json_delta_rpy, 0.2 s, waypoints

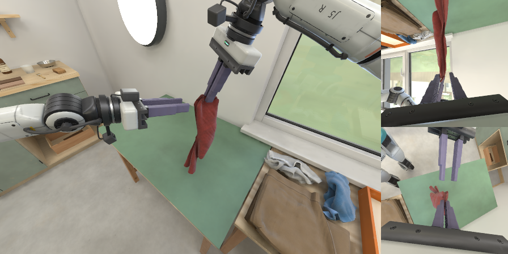R 534 -56 420, 15 29 -94, 90 36 25, 5. L 503 28 410, 49 -84 -23, 85 52 -10, 32. Base. Head 0 41. Camera 154 0 629, 75 0 -66, 0 -100 0

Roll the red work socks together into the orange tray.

{"right": {"position": {"x": -0.1, "y": 0.0, "z": 0.0}, "rotation": {"roll": 0.0, "pitch": 0.0, "yaw": 0.1}, "grip": 0.00}, "left": {"position": {"x": -2.9, "y": -0.9, "z": 2.7}, "rotation": {"roll": 0.0, "pitch": -2.5, "yaw": -1.0}}, "base": {"forward": -0.1, "left": 0.0, "turn_left": 0.0}}
